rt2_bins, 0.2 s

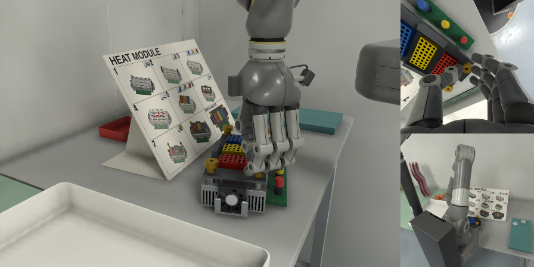R 264 248 107, 0 0 -100, -94 34 0, 17, tips 0 -21 177, 30 17 178, 0 19 178, -30 17 178. Base. Camera -68 699 361, 69 -63 -35, -68 -73 0

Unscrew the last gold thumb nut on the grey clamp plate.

0 128 128 129 127 128 174 252 128 128 128 128 128 128 128 128 127 128 128 128 128 128 128
